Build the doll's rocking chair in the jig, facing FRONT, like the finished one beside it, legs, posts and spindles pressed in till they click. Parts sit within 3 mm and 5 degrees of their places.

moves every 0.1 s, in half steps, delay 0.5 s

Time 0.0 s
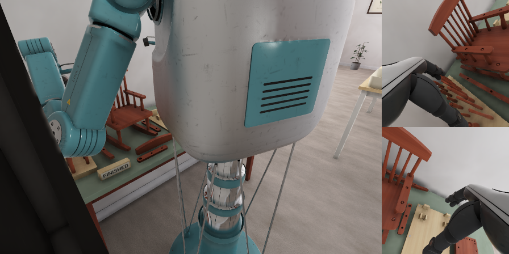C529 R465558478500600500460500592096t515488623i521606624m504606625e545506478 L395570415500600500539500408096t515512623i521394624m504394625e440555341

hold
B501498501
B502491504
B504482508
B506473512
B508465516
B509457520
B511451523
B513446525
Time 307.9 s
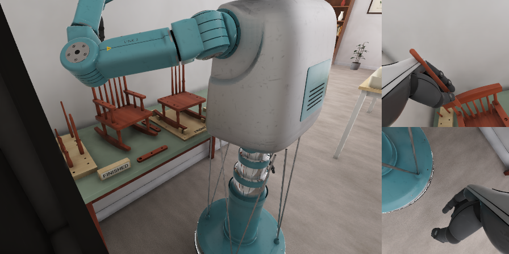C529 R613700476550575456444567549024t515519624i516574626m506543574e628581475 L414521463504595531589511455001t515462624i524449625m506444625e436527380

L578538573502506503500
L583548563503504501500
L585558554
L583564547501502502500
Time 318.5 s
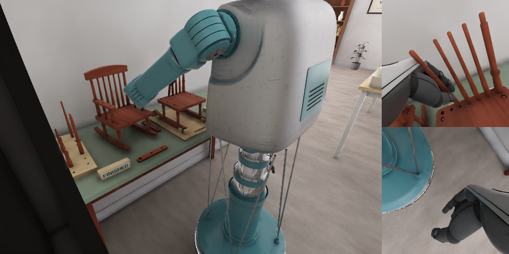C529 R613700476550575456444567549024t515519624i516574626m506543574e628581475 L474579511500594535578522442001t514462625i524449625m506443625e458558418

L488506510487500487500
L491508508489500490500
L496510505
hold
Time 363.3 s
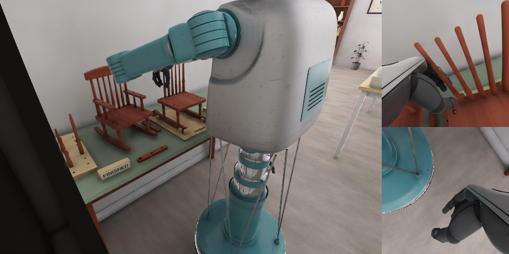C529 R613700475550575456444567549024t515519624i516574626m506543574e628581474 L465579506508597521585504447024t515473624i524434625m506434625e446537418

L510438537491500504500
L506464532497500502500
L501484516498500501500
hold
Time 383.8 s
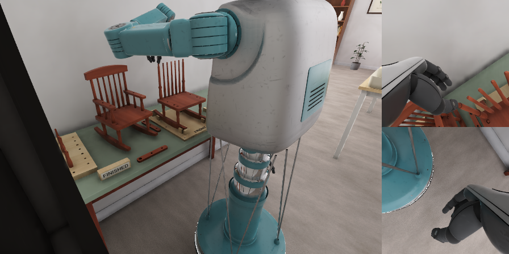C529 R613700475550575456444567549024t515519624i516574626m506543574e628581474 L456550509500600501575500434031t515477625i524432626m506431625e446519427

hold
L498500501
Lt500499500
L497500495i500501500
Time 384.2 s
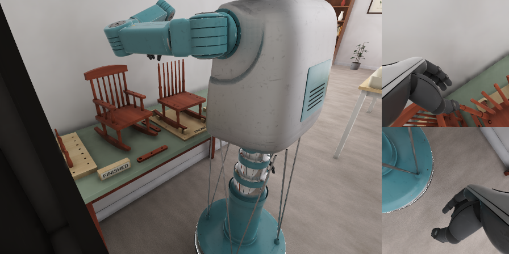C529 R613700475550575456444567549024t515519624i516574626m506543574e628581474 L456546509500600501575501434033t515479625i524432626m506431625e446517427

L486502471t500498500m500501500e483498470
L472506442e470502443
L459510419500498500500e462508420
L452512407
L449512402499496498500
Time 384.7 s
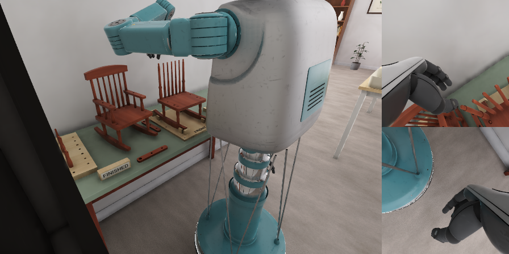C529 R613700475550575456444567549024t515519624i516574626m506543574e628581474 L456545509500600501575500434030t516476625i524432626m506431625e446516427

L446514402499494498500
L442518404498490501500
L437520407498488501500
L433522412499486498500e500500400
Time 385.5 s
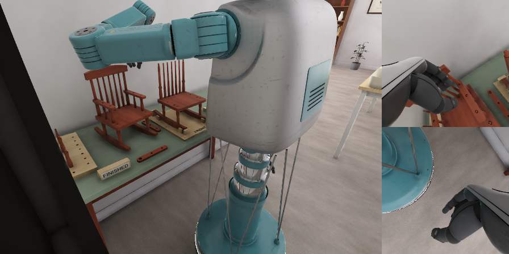C529 R613700475550575456444567549024t515519624i516574626m506543574e628581474 L438549476500600501579501438027t516474625i524433626m506432625e435520395

L422538427498486501500
L419540431498488501500
L418544436500490500500
L417550442500492500500
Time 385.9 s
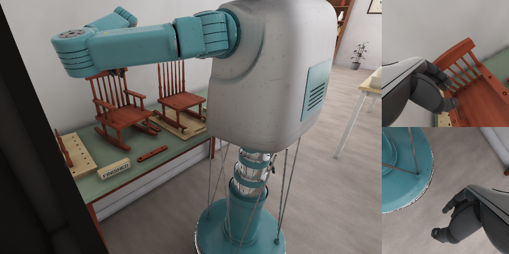C529 R613700475550575456444567549024t515519624i516574626m506543574e628581474 L423555458500600501585501447027t516474625i524433626m506432625e436520374

L417554446500492500500
L419560452501492502500
L421566458501494502500
L423574469500494500500e495516518
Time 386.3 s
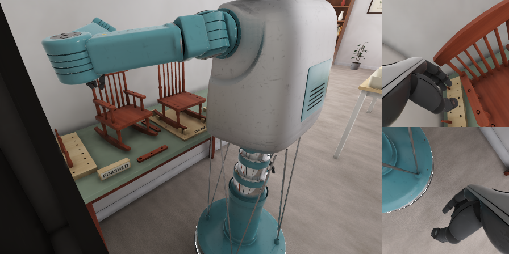C529 R613700475550575456444567549024t515519624i516574626m506543574e628581474 L406563443500600501590500456027t516474625i524433626m506432625e440520361

L425582477500494500500e488522534
L429586486499494503500
L434588490499494503500
L446576497
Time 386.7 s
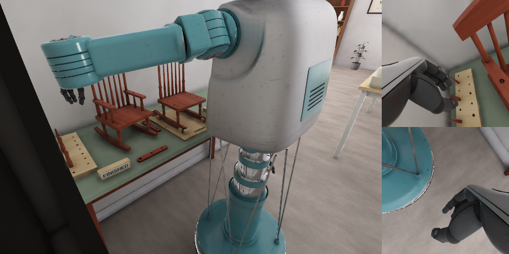C529 R613700475550575456444567549024t515519624i516574626m506543574e628581474 L389575432500600501592500461027t516474625i524433626m506432625e442521356

L460562500501496502500
L479536504
hold
hold
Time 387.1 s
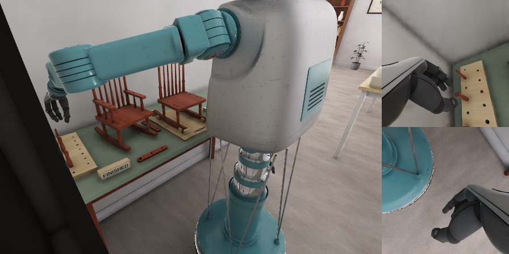C529 R613700475550575456444567549024t515519624i516574626m506543574e628581474 L373592428501600500593500464027t516474625i524433626m506432625e440526362

hold
L500500500
L500514500
L497536499497500499500
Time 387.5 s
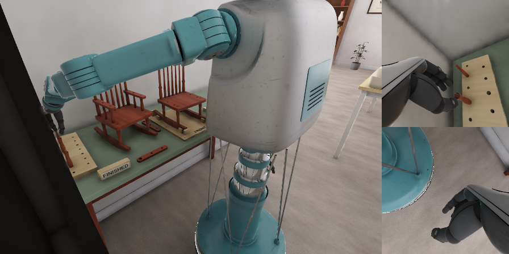C529 R613700475550575456444567549024t515519624i516574626m506543574e628581474 L366603427500600501594500467027t516474625i524433626m506432625e439532371

L496554500
L498562501
L500562500
L502560499
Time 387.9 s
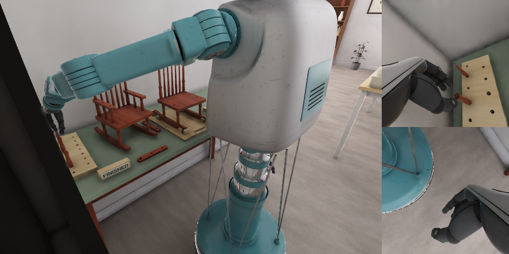C529 R613700475550575456444567549024t515519624i516574626m506543574e628581474 L366603427500600501594501467027t516474625i524433626m506432625e439533371

L500544500
L500522500
hold
hold
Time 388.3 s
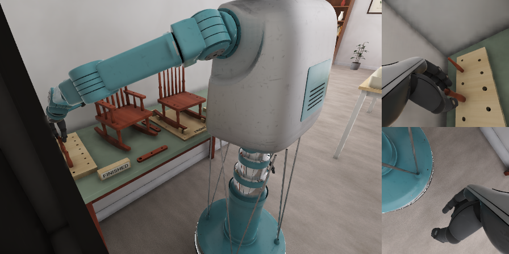C529 R613700475550575456444567549024t515519624i516574626m506543574e628581474 L365614427500600500594500467027t516474625i524433626m506432625e440537376

Lt499495500i500506500m500505500
hold
Lt500495500i500506500m500505500
Lt500495500i500507500m500505500
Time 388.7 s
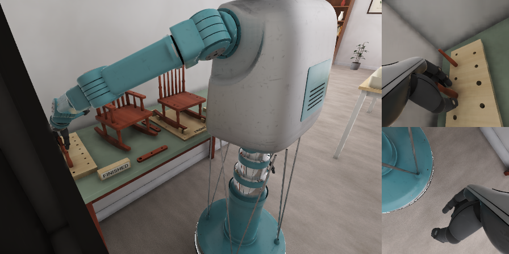C529 R613700475550575456444567549024t515519624i516574626m506543574e628581474 L365622427500600500594500467027t516474625i524433626m506432625e441542381

Lt500495500i500506500m500505500
Lt500495500i500507500m500505500
Lt500500499i500502499
Lt500495498i499504498m500502498
Lt501490497i499504498m500503498
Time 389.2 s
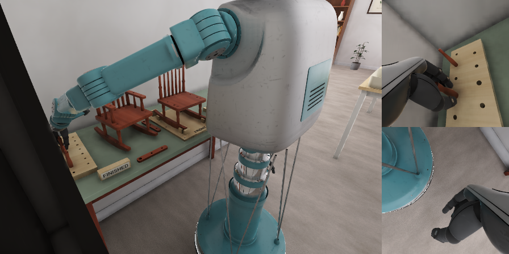C529 R613700475550575456444567549024t515519624i516574626m506543574e628581474 L365622427500600500594500467017t515470625i524438626m506437625e441542381

Lt501488497i499505498m500504498
hold
hold
L500478500500502500500m499505498
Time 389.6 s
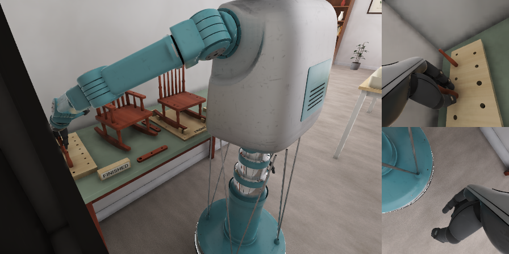C529 R613700475550575456444567549024t515519624i516574626m506543574e628581474 L365621427500600500594500467010t515468625i525444626m506441626e441542381

L500452500501504502500
L503422501502508503500
L510406501502512503500e494446442
L518396502502514503500
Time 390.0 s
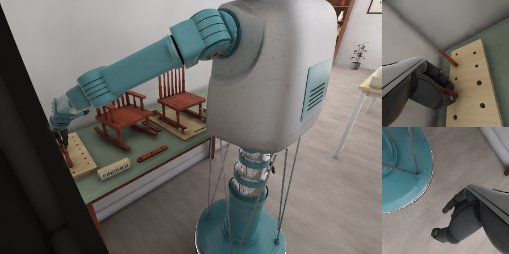C529 R613700475550575456444567549024t515519624i516574626m506543574e628581474 L365622427500600500594500467008t515466624i525444625m507441625e441542381

L531398504502514503500
L544402505502512503500
L555406507502512503500
L570420509501508502500
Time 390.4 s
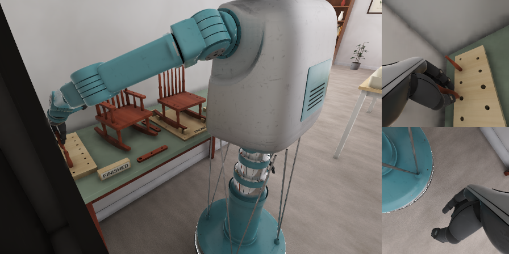C529 R613700475550575456444567549024t515519624i516574626m506543574e628581474 L366613427499600500593501464008t515465624i525444625m506441625e440538374

L582432513501506502500
L592444517
L597450518502504499500
L599458524502506499500
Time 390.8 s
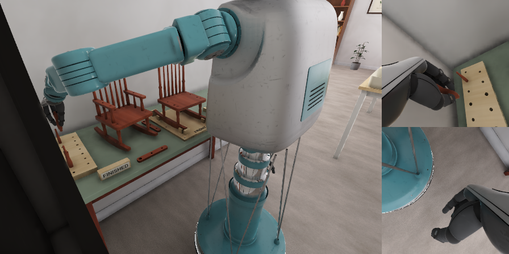C529 R613700475550575456444567549024t515519624i516574626m506543574e628581474 L371591428495600502589505455008t515465624i525444625m506441625e441527361

L599462528501510502500
L599468536502512503500
L598474541502516503500
L596480552504518502500
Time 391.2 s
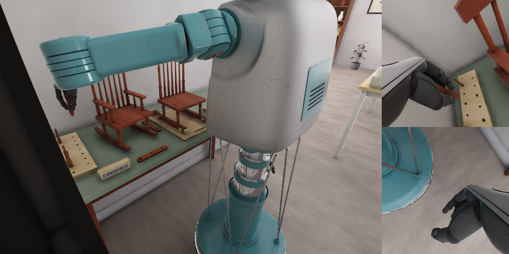C529 R613700475550575456444567549024t515519624i516574626m506543574e628581474 L388576430493600503587508451008t515465624i525444625m506441625e444520351

L593486559504516502500e481512536
L589492564502514503500
L585494569502510503500
L583500573503506501500
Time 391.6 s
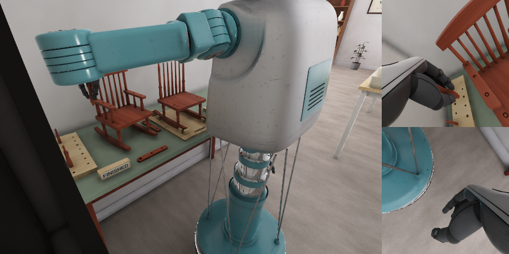C529 R613700475550575456444567549024t515519624i516574626m506543574e628581474 L408568436491599505584510446008t515465624i525444625m506441625e446517348

L581504574502504499500t503491497i498505498
L583510570500504500500
L586514566500504500500e491536611
L589524557501504502500e501536604
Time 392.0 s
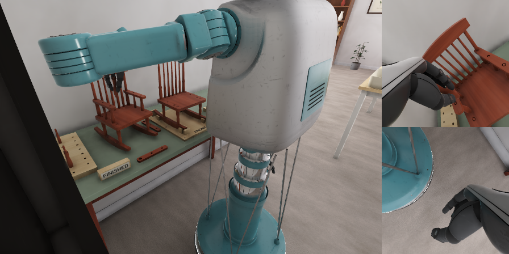C529 R613700475550575456444567549024t515519624i516574626m506543574e628581474 L428564448489599509576514437008t515465624i525444625m506441625e442520355

L591532548501506502500e511540598
L595542536501508502500e519548585
L591546527502510503500e526548574
L577542517504508502500
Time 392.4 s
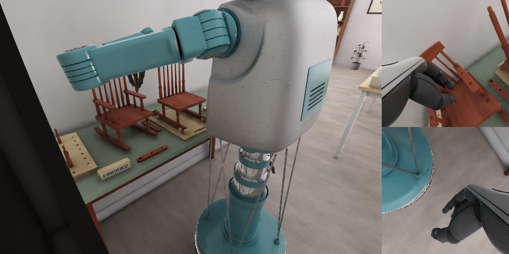C529 R613700475550575456444567549024t515519624i516574626m506543574e628581474 L446565463489599510574515435008t515465624i524444625m506441625e438529375

L561534510503508501500
L534520504t501491497
hold
hold
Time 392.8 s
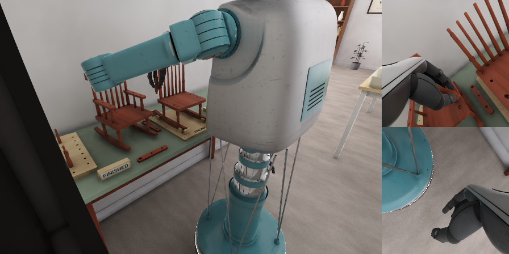C529 R613700475550575456444567549024t515519624i516574626m506543574e628581474 L465571473488599511571517432008t516465624i524444625m506441625e439537396

L500500500
hold
L504506507t501487496i498507498m500507497
L508518519499498503500m500507496
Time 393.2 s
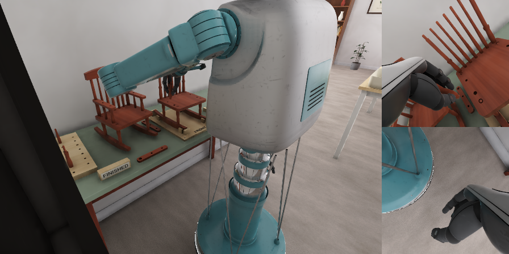C529 R613700475550575456444567549024t515519624i516574626m506543574e628581474 L478578475487598514567519428008t516465624i524444625m506441625e444545405

L510528527498498504500
L512530530
L511530528497500502500
L510532522
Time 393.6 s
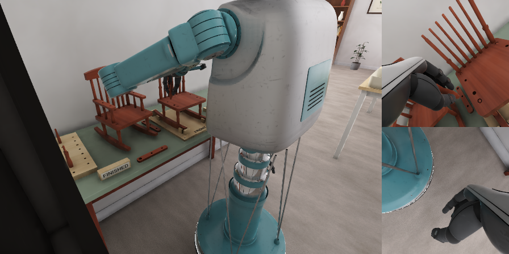C529 R613700475550575456444567549024t515519624i516574626m506543574e628581474 L478578476487598514567519428008t515465624i524444625m506441625e444545405

L507526515e509506513
L503516505
L500508500
L501504497
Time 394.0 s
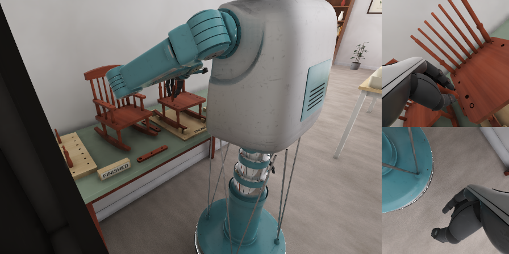C529 R613700475550575456444567549024t515519624i516574626m506543574e628581474 L480584481486598512568519429008t515465624i523444626m506441625e447548410

L502504496
L504504495
L502502499496500498500
L495502503490500492500
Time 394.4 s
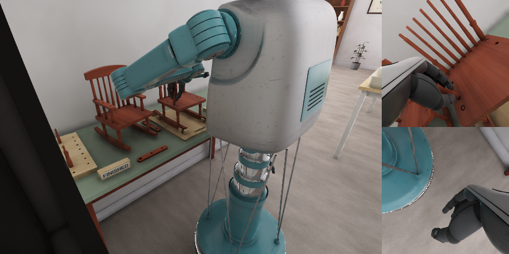C529 R613700475550575456444567549024t515519624i516574626m506543574e628581474 L481589484485598511567519429008t515465624i523444626m506441625e449549413

L491502508487500487500
L491502508486498485500
L491502508487498487500
L494504506488500489500
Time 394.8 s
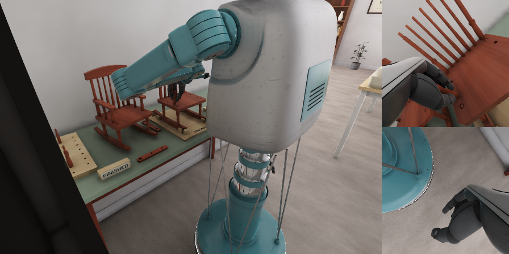C529 R613700475550575456444567549024t515519624i516574626m506543574e628581474 L482589483485598511567518429008t515465624i523444626m506441625e450550412

L495506503
L498504501496500498500
hold
hold
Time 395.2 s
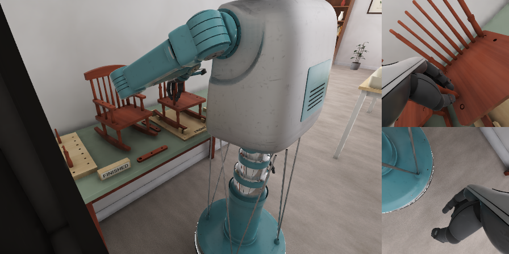C529 R613700475550575456444567549024t515519624i516574626m506543574e628581474 L481589484494600502569506428008t515465624i523444626m506441625e449549413

L500506500
L500508500
L499510498
L499510498t501490497i499505498m500505498
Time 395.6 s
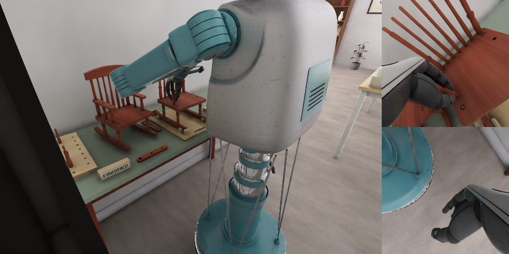C529 R613700475550575456444567549024t515519624i516574626m506543574e628581474 L480590485498600497569499428008t515465624i523444626m506441625e449548414

Lt500497499i500502499m500502499
Lt500501500i500499500m500499500
Lt500501500i500498500m500498500
Lt500502500i500498500m500498500
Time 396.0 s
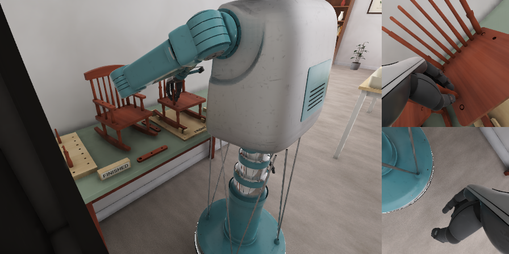C529 R613700475550575456444567549024t515519624i516574626m506543574e628581474 L480590485498600497569499428008t515465624i523444626m506441625e449548414

Lt500502500i500498500m500497500
Lt500505500i500493500m500494500
Lt501507500i500488500m500492501
Lt501505500i500491500m500495501
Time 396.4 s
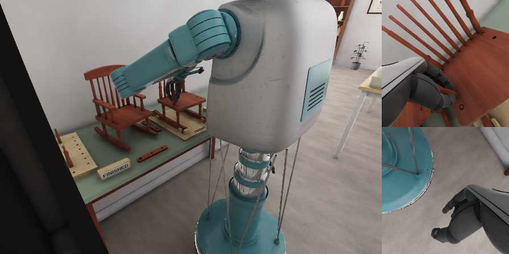C529 R613700475550575456444567549024t515519624i516574626m506543574e628581474 L480591485498600497569499428010t514467624i524443625m506441624e449549414

Li500496500
L501496502
L501478502i500501500
L500460500e492478510
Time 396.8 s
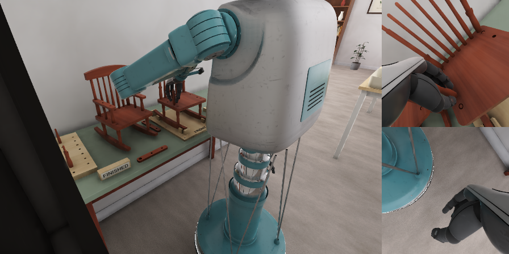C529 R613700475550575456444567549024t515519624i516574626m506543574e628581474 L480592485498600497569499428019t514471624i524438625m506435625e449549413

L500450500
L499446503
L501444509502500499500
L501444516503500498500
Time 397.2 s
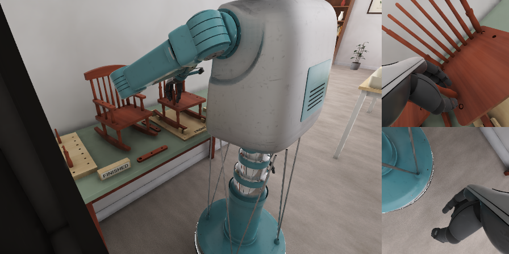C529 R613700475550575456444567549024t515519624i516574626m506543574e628581474 L480591485498600497569499428028t515474624i524431625m506432625e449549413

L485454517503500498500
L470470512503500498500
L476486506
hold
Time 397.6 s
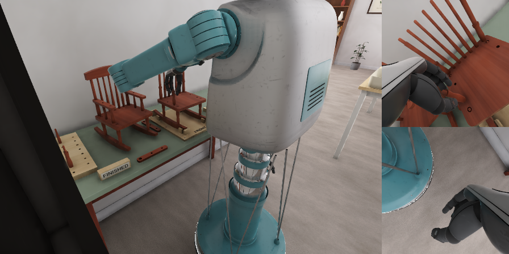C529 R613700475550575456444567549024t515519624i516574626m506543574e628581474 L480580485498600497569500428028t515475624i524432625m506432625e448544416

L500500500
hold
hold
L497510499499500498500
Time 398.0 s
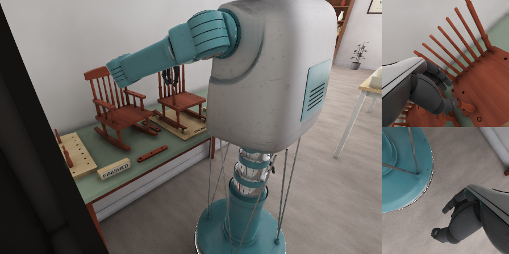C529 R613700475550575456444567549024t515519624i516574626m506543574e628581474 L477572488499600500569501428028t515475624i524432625m506432625e447540417

L496520498
L496520498
L497514499
L498510501
L500510500
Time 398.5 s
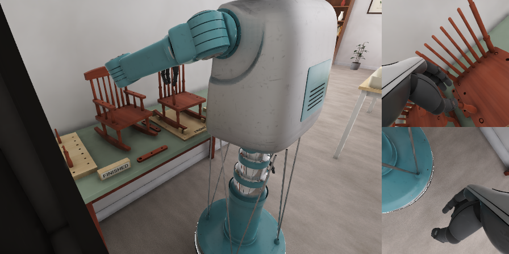C529 R613700475550575456444567549024t515519624i516574626m506543574e628581474 L476572488499600500569501428028t515475624i524432625m506432625e446540416

L501510502
L501514502
L501518502t500501501e499500498
L501520502
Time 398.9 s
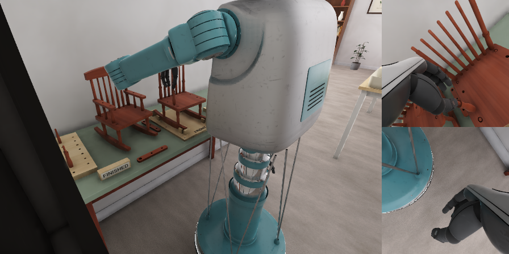C529 R613700475550575456444567549024t515519624i516574626m506543574e628581474 L476575488500600500569500427028t515475624i524432625m506432625e446542415

L500522500
L499526498t501504502
Lt501505502
Lt501506502
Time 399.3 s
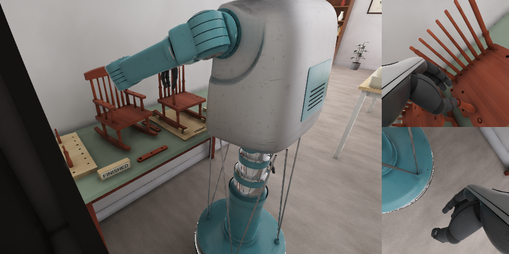C529 R613700475550575456444567549024t515519624i516574626m506543574e628581474 L476576488500600500569500428026t515473624i524432625m506432625e446542415

Lt501507502
hold
Lt501508502
L500528496t501508502
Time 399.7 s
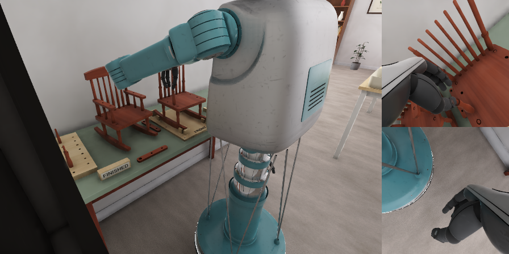C529 R613700475550575456444566549024t515519624i516574626m506543574e628581474 L476576489500600500569500427024t515471623i524432625m506432625e446541415

L500530496t501509502
L500532496t501509502
Lt501510502
Lt501510502
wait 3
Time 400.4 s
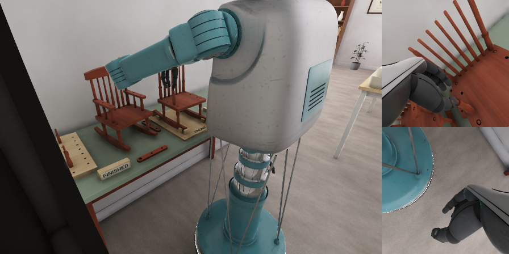C529 R613700475550575456444566549024t515519624i516574626m506543574e628581474 L476576489501600500569500427025t515471624i524432625m506432625e446541415

L500518496
L500510496t502503501
L501502497
L502490499t501501501
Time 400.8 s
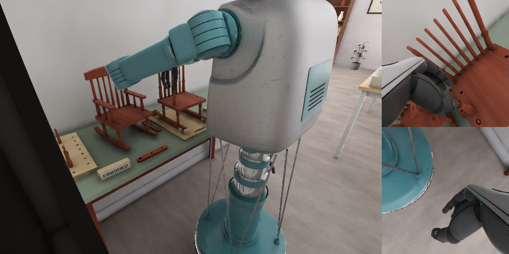C529 R613700475550575456444566549024t515519624i516574626m506543574e628581474 L476577489501600500569499427030t515477625i524432625m506432625e446542415

L500478500t501500500
L500468500t500498499
L500476500t499496499
hold
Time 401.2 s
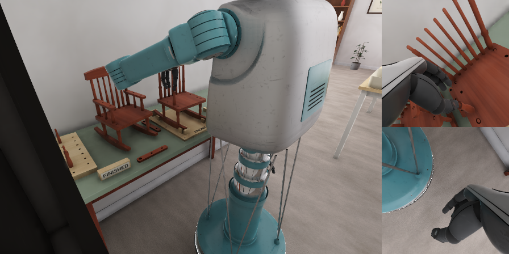C529 R613700475550575456444567549024t515519624i516574626m506543574e628581474 L476577489501600499569499427031t515478625i524432625m506432625e446542415

hold
Lt500498500
hold
L487500492500498500500t500497500i500501500m500501500
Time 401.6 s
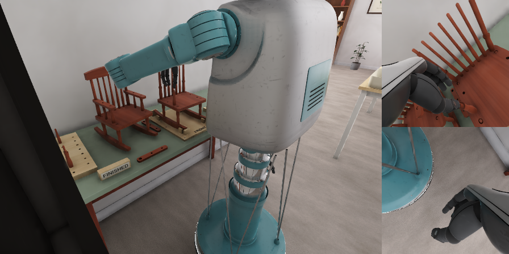C529 R613700475550575456444567549024t515519624i516574626m506543574e628581474 L476573489500600500569500428031t516478625i524432625m506432625e446540416

L461496477500490500500t500493498i500504499m500504499
L435494459500486500500t500497499i500501500m500501500
L420496442500486500500t500493498i500503499m500503499e469484420
L414500434500486500500t499502500i500500501m500501500e471482404
L412502431500486500500t500498500i500501500m500502500e477482398
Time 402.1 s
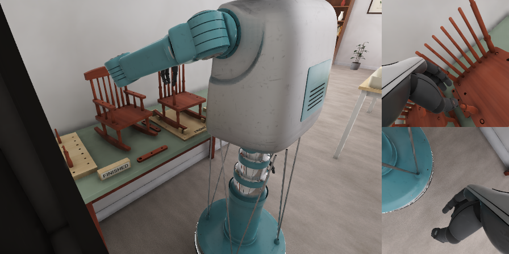C529 R613700475550575456444567549024t515519624i516574626m506543574e628581474 L476572489500600500569500428028t516474625i524432625m506432625e446539416

L414504430500488500500t500504501m500500501e485482396
L414504427500488500500e491478398
L414502427500486500500i500499500m500499500e499474403
L416502428500484500500e505472409
